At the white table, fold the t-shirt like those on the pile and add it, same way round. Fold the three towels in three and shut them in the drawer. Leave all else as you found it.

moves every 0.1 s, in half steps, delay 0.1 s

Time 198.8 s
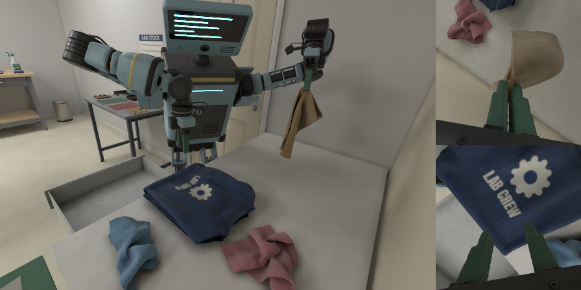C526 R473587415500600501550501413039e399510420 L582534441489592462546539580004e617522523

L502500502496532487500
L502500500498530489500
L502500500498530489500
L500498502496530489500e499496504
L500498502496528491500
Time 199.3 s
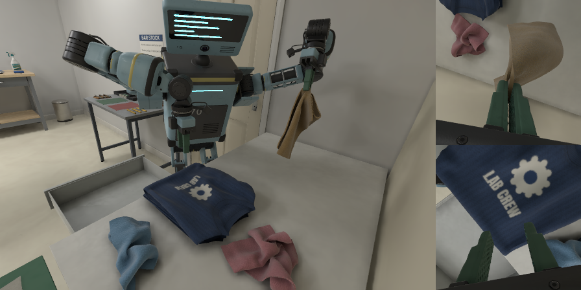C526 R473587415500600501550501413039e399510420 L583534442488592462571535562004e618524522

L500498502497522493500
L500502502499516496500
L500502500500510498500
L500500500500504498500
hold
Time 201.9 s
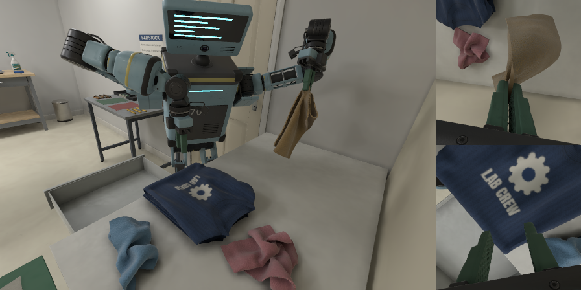C526 R471587413502600501546501411039e397509422 L583534442487592463583531547004e618523523

R479494484502516492500e470490517
R475492483504518491500e466490520
R471490482504522489500e460488525
R469490480503524486500e458490526
R469488480503526484500e455492530
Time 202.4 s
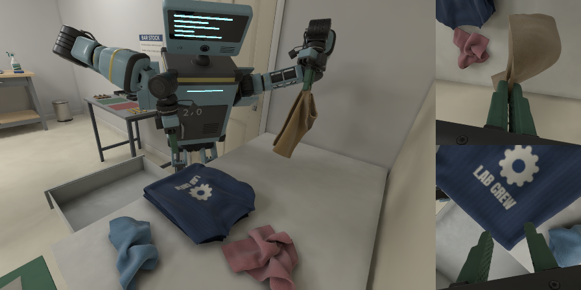C526 R465585409510599503531500405039e389507427 L583534442487592463583531547004e618524523

R468486477503528482500e453494534
R466486477504530480500e448498535
R466484477505532476500e446502538
R466486477507534475500e445504540
R468486477508536471500e445512540
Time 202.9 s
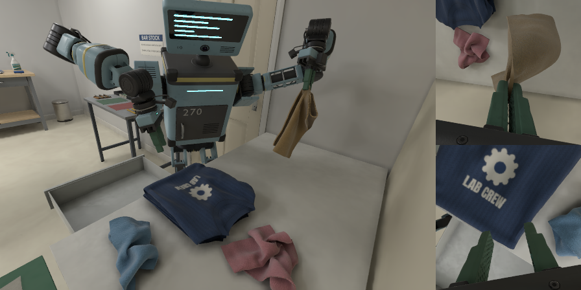C526 R456581403528596502504500400039e375506436 L583533442487592463583531547004e618523523

R470482476506536469500e441518543
R470484476507536467500e443524544
R472484474507538463500e444530544
R474484475508538461500e444538544
R476486475510538459500e447546541
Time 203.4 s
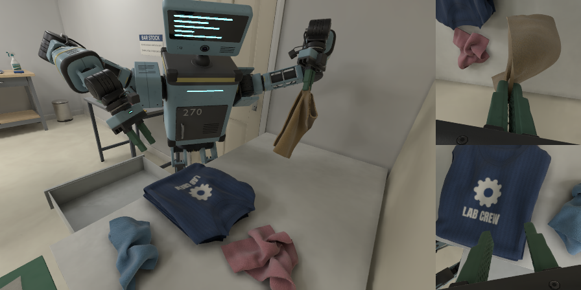C526 R448577397556583493472511405039e360511447 L583534442487592463583531547004e618524523

R481488474510538457500e452554535
R483490470511536455500e457560532
R483494470513534456500e462566529
R482502468512528458500e468582520
R483510464510522461500
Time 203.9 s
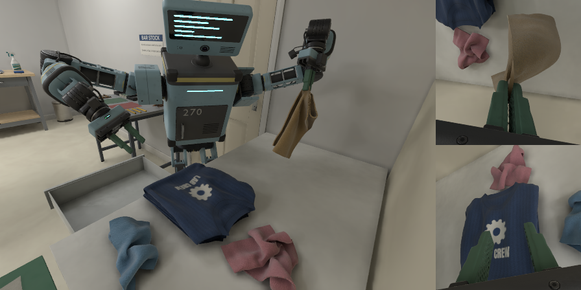C526 R443574390579557477451537421039e347527457 L583534442487592463583531547004e618524523

R487524463507512465500
R497532465504504468500
R514538470501498472500e510608482
R533540476501492474500e525602468
R556538483499488475500e537594458
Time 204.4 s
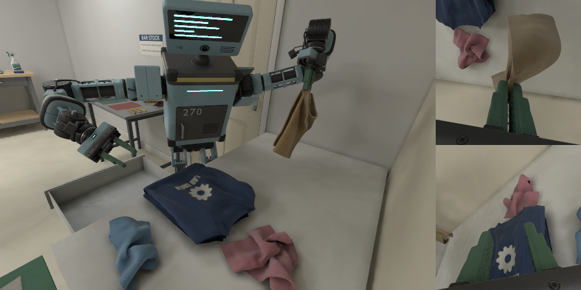C526 R442580380591530472459557429039e345554456 L583534442487592463583531547004e618523523

R574538488498484477500e546584454
R591532495498480479500e557574446
R606524502496476481500e569564440
R616518511493474482500e575552437
R622510520491474486500e582538437
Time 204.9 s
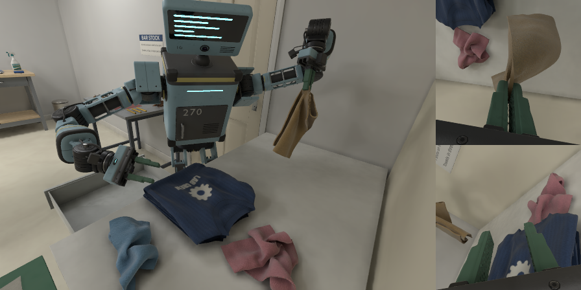C526 R463589378599510488485562423039e359576443 L583534442487592463583531547004e618523523

R625502529490472488500e586526437
R626496535488470489500e590512438
R626494541483470493500e594502439
R621490548481470494500e595490443
R614488553480470496500e594480449
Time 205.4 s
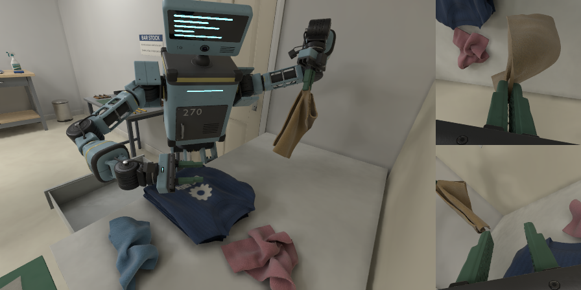C526 R497589386599499516514553416039e383582425 L583534442487592463583531547004e618523523

R607486556480472498500e590470455
R599488556478472500500e589464460
R589490556475474501500e586460468
R579492554475476503500e580456475
R571494553475476503500e578452479
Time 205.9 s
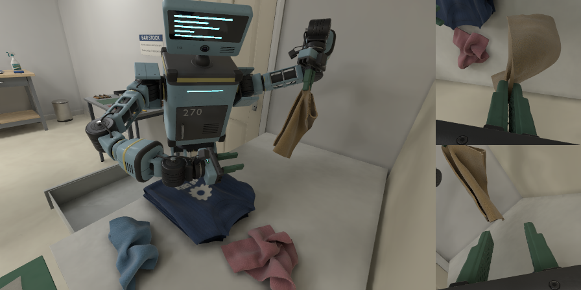C526 R525587401591503542538535414039e408574414 L583534442487592463583531547004e618523523

R562494549477478504500e572452484
R555496543477480504500e567452491
R547496540475480503500e562452494
R540500536477482504500e556456497
R533500529479486504500e549460499
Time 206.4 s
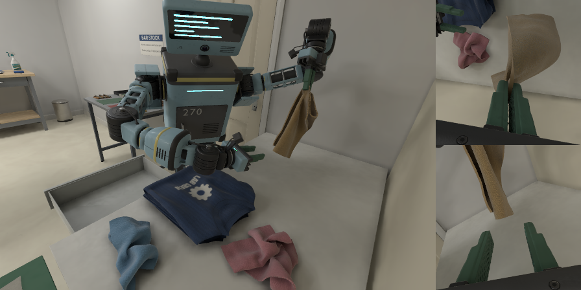C526 R542585414580517558555517418039e427561410 L583534442487592463583531547004e618523523

R528496524481486502500e544460505
R524500521481488502500e540466506
R521502518483490503500e532472504
R516500513487492502500e526476505
R512500511489494502500e522480504
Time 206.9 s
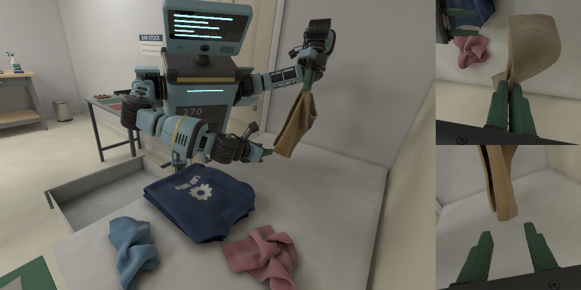C526 R549585420572529563565504424039e438552411 L583534442487592463583531547004e618524523

R509498508492496500500e516482503
R505502507496496501500
hold
hold
R500502500498500500500
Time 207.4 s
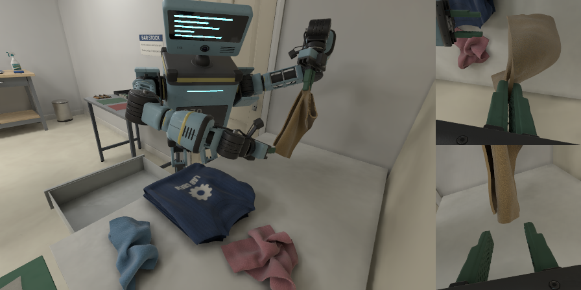C526 R551585422569534564568500427039e442548411 L583534442487592463583531547004e618524523

hold
R500500500
hold
hold
R505500507500500500506
R509500516500500500516
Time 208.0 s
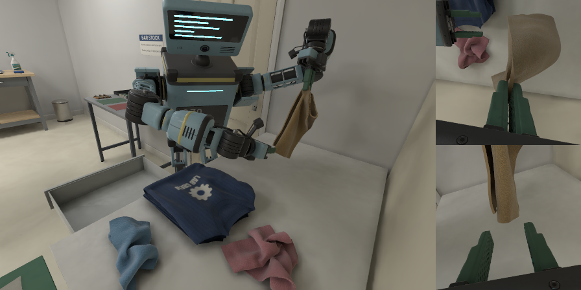C526 R551586422569534564568500427039e442548411 L583534442487592463583531547004e618524523

R517502526
R522502531500500500505
R524504533
R524504531
R526506532
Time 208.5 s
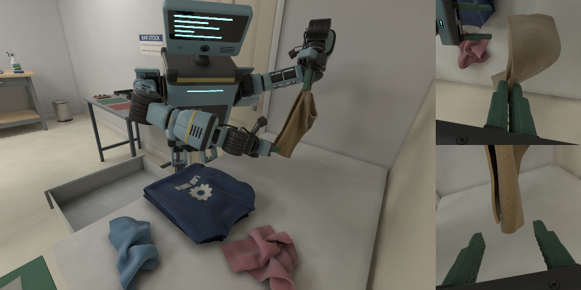C526 R556586429569534564568500427060e445549412 L583534442487592463583531547004e618524523

R527508530
R529510528
R528512524
R523512519
R516508513
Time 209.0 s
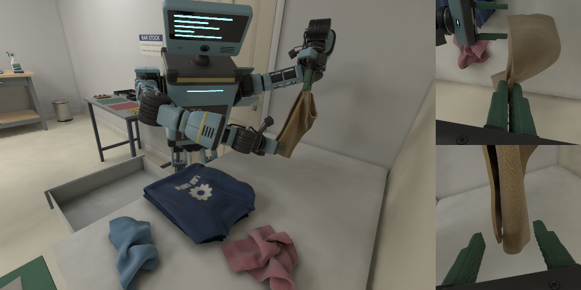C526 R563588436569534564568500427060e451551415 L583534442487592463583531547004e618524523

R509504508
hold
hold
hold
R500500500500500500480
hold
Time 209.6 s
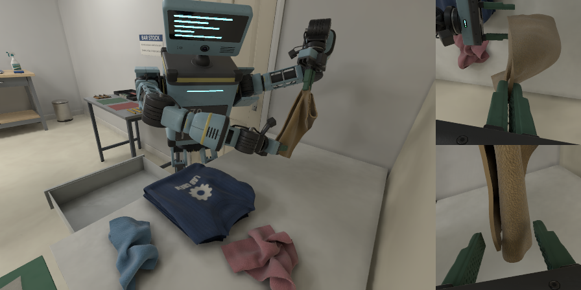C526 R565590438569534564568500427060e454552416 L583534442487592463583531547004e618524523

hold
hold
R500500500500500500490
R502500500500500500490
R502502500500500500490
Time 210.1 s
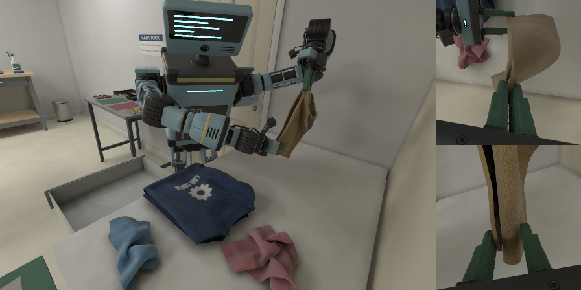C526 R565590438569534564568500427030e454552416 L583534442487592463583531547004e618524523

hold
R500500502
hold
R500500500500500500490
R500500498500500500490
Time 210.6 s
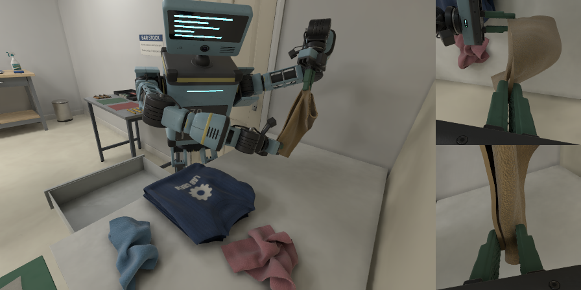C526 R566590439569534564568500427014e454552416 L583534442487592463583531547004e618524523

R500500500500500500494
R500500500500500500494
hold
R500500500
hold
hold
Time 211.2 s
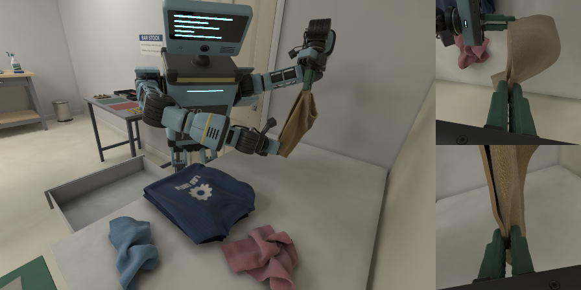C526 R566590438569534564568500427008e454552416 L583534442487592463583531547004e618524523

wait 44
R482498497497502506500e487474493 L496504499502494500500
R465498491493506513500 L492508498506486503500
R446494483490508518500 L484514497507480503500
R432496483490510522500 L480520496509474504500
R425492479487510526500 L479524494511468504500
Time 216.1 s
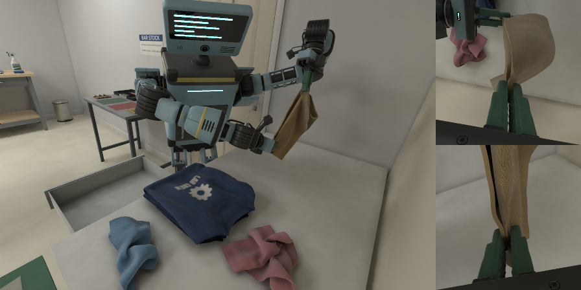C526 R559589437568543560565502424008e448543414 L581535442488593465577531555004e617523521

R422490481484510528500 L477526493511466504500
R422486481484512528500e457398514 L475528493511466504500
R423486479484512528500e464396526 L475530493513466505500
R425484479484512529500e469402533 L473532495513466507500
R424488481486512530500e474412538 L471538494513466507500
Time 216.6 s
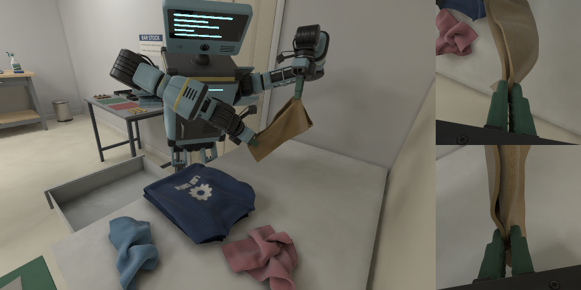C526 R538586431561565545555506417008e435518415 L575542440494596472555526579004e615521516

R429478480484510529500e475416542 L467532492511466504500e489488475
R428480482484510529500e476432538 L467536492511466504500e485490471
R430480482484512529500e473444535 L465536491511466504500e488492469
R432478483486512530500e473452531 L463540491513466507500e484496468
R434478481486512530500e476460530 L461540490513466507500
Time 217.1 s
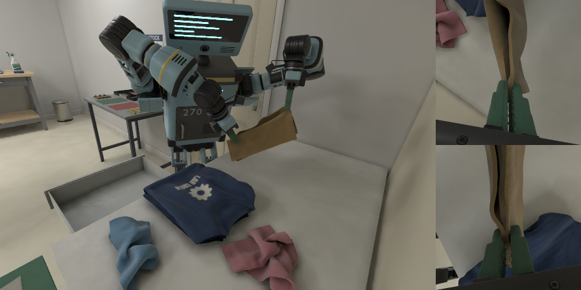C526 R518581426544585528544507410008e427498425 L566553438496598482526518595004e612519508

R436478481484512528500e478466528 L460540488511466504500
R440476484484512528500e479470526 L458540488511466504500
R442476485484512529500e484478521 L455542489511466506500
R446476485486510528500e486480518 L455540489511468506500
R452478486487510526500e491484517 L460536488509470504500
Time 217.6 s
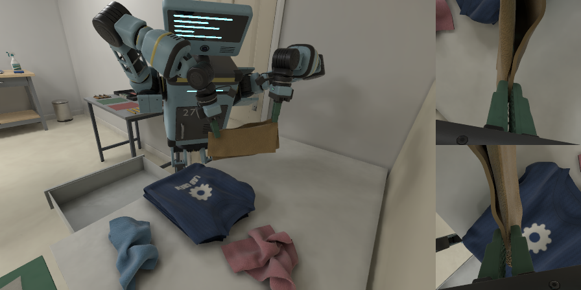C526 R501575421522597511532504405008e420490432 L555564435495600492494507600004e607518497

R462482488490508520500e495486513 L465528489507476503500
R473490493493506515500e498492510 L473524493507482503500
R487492495494504509500e501494506 L486510497
Re502498502
R500498502 L500498500
